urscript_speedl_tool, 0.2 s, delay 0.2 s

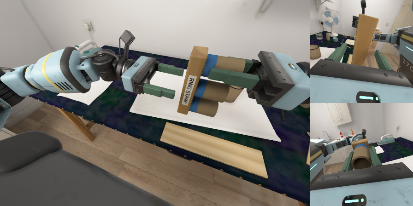R 124 122 207, -93 0 36, 36 1 93, 42. L 51 180 236, 93 0 -37, -37 1 -93, 85. Base. Head 22 48. Camera 1242, 0 74 67, 100 0 0

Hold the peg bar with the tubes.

speedl(in_tool([0.000, 0.000, 0.000, 0.00, 0.00, 0.00]), a=5) # right
rq_move(179) # right
speedl(in_tool([-0.001, 0.000, 0.125, 0.00, 0.00, 0.00]), a=5) # left
rq_move(58) # left
set_base([0.000, 0.000, 0.00])
set_head([0.00, 0.00])
